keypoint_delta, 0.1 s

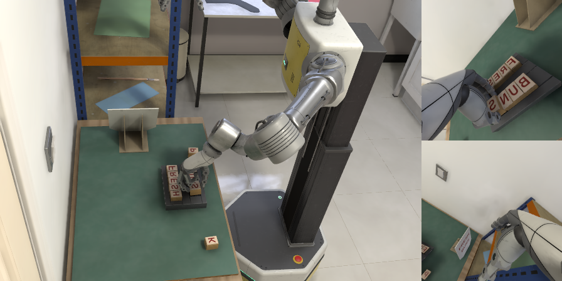R -22 656 1363, 0 100 0, -99 0 -11, 104, tips 9 -10 133, 25 112 135, 7 113 135, -11 113 131. L 65 1155 1057, 14 97 -18, 98 -11 17, 33, tips 14 -25 134, 26 -74 135, 7 -74 136, -12 -47 60. Base. Camera 1223, 7 66 74, 99 -10 0

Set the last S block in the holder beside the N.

R500500500 L501503500482502497511498502t501485496i500507498m500507497r500500500 B500500500
